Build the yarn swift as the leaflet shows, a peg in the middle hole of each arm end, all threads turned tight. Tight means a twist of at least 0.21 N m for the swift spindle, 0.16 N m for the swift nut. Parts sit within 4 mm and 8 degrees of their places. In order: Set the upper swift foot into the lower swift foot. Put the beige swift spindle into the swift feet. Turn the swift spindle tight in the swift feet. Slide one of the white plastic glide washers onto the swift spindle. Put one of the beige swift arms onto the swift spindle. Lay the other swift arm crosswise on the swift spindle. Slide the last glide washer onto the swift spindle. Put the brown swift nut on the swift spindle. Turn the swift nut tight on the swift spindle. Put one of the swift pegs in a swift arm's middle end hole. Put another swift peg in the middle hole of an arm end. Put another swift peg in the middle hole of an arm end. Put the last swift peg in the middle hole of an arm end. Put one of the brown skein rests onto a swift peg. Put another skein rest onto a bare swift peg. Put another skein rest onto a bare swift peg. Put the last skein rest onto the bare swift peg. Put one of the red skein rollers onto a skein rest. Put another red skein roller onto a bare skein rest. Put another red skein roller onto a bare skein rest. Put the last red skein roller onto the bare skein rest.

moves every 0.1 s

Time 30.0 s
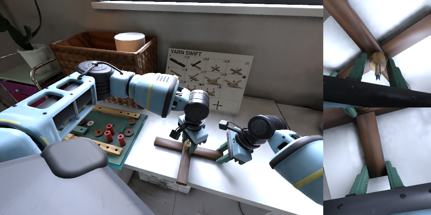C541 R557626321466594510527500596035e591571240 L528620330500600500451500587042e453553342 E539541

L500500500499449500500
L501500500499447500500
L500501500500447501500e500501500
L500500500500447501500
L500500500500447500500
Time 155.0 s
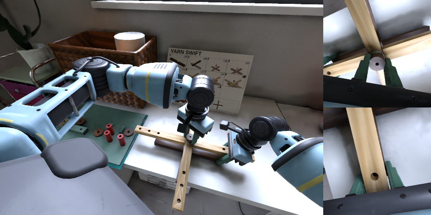C541 R556626320466594511530500596035e592571239 L529608330500600501435499576029e452550343 E539541

L501500500499500500500
L501500500499505500500
L501500500500509500500
L500500499500507499500
L500500499
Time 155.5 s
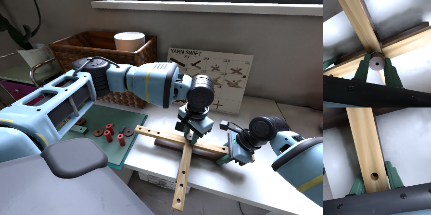C541 R556626320467594511530500595035e592571239 L529608330500600500442500581029e452550343 E539541

hold
hold
L500500499500507500500
L500500499500511500500
L500500499500508500500
hold
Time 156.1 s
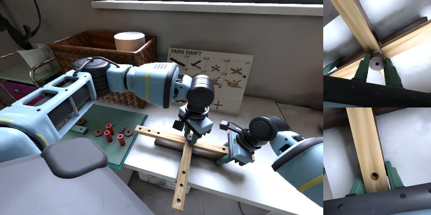C541 R556626320467594511530500595035e592571239 L529608330500600500450500586029e452550343 E539541

hold
L500500500500507500500
L500500500500512500500
hold
L500500499500504499500
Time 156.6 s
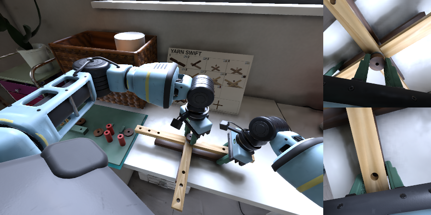C541 R556626320467594511530500595035e592571239 L529608330499600500458500591029e452550343 E539541

hold
hold
R500500501500500500527 L501500499499502500510
hold
L500500500500501500500
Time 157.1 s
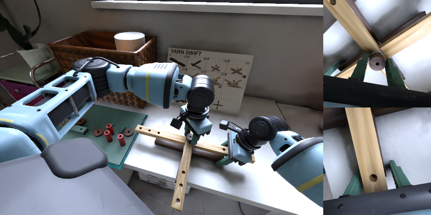C541 R556626320467594511530500595058e592571239 L529608330500600500460500592039e452550343 E539541

hold
R501498499 L499498500e500495500
R503488499 L498486500
R506476498 L494475502500498500500
R507469497 L478477505500492500500
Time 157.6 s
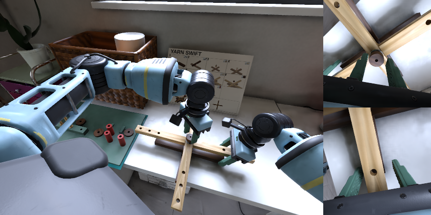C541 R558621320467594511530500595062e594569239 L528603330500600500459500591039e450547343 E539541

R508467497 L460484508500486500500
R511466494 L451489510500483500500
R515467488e516482490 L449492510500482500500e448494496
R524473479 L450493509499482501500e449494492
R531479470 L450493509499482501500e448496488
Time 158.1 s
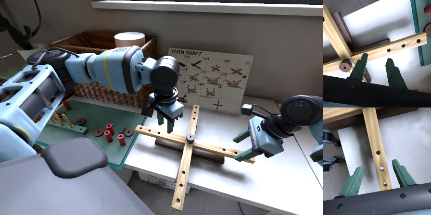C541 R566603314467594511530500595062e602561233 L502596335500600500433500574039e424544341 E539541

R534482465 L450493510500482501500
R534483464 L449494510500482501500
R534485464 L449495510500482501500
R534485464 L450495510500482500500
R535484464 L450497510500482500500
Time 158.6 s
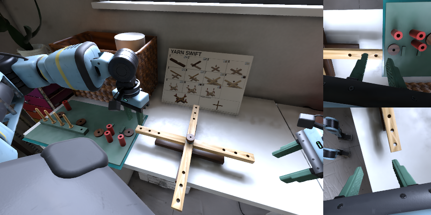C541 R584594295466594511531500595062e615559214 L474593341501600500412500547039e397544330 E539541

R534484464e516489463 L450498510500482501500
R533485465e513490466 L450498510500483501500
R531486467e510492468 L449499510500483501500
R523490475e506495477 L449500511500482500500
R515493484 L449502511500482500500
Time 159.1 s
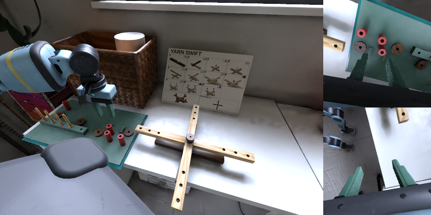C541 R601586277466593511531500595062e621554196 L446592347501600500401501514039e377544311 E539541

R507497493 L450503510500482501500e478502468
L450503510500482501500e481504469
L449503511500482500500e484505471
L449505511500482500500
L450506510500482501500
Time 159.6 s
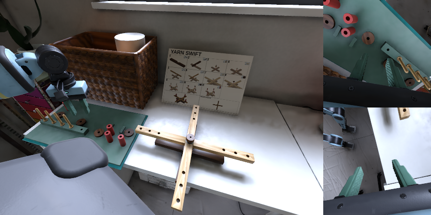C541 R603586275466593511530500595062e622554194 L418595352501600500402501480039e367546294 E539541

L450505510500483501500
L457504509501487501500
L466503507501492501500
L482502503
L495501501500499500500
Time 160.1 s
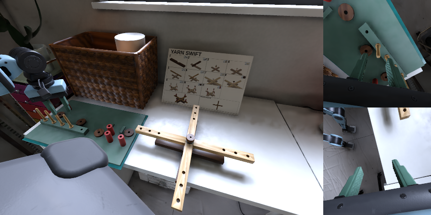C541 R603586275466593511530500595062e622554194 L398597356500600500408500460039e364545286 E539541

hold
hold
L501510499500500500486e500504500
L500521498e500505499
L500526498
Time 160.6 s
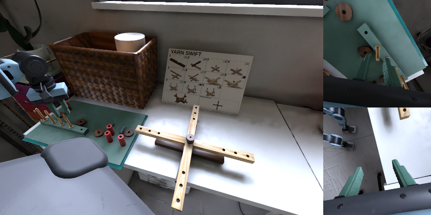C541 R603586275466593511530500595062e622554194 L398602356500600500408500460025e363545286 E539541

L500526499
L500525500
L500525500
L500520500
L500514500
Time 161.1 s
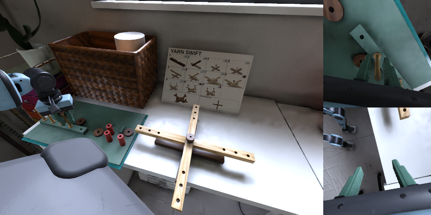C541 R603585275466593510530500595062e622554194 L398615356500600500409500460025e364545287 E539541

L500507500
hold
hold
L500500500500501500475
hold
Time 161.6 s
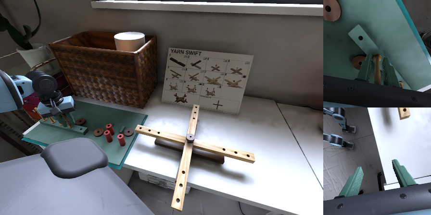C541 R603585275466593510530500595062e622554194 L398616356500600500408500460015e364545287 E539541

L500500500500500500500
hold
L501498500e500505500
L500490500
L502481500
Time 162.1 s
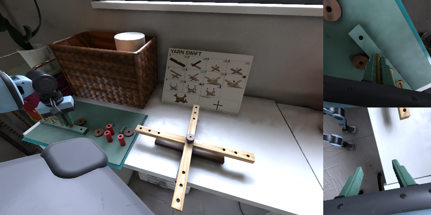C541 R603585275466593511530500595062e622554194 L398615356500600500408500460009e364546287 E539541

L508475498
L518474496
L532482493500501500500
L545489490500503500500e506501516
L551493488499503500500e508503521
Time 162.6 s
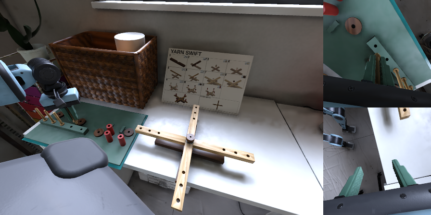C541 R603585275466593510530500595062e622554194 L411604353500600500407500462009e365545290 E539541

L552494488499502500500e511502526
L551494488500502500500
L551494488500502499500
L551494488499502499500
L552494488499503499500
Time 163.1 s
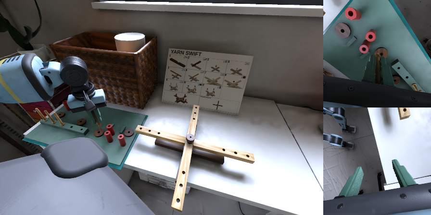C541 R603586275466593510530500595062e622554194 L440601346499600500406499466009e373545306 E539541

L551494488500503499500
L551495489500502500500
L551495489500502500500
L551495488500503499500
L551496488
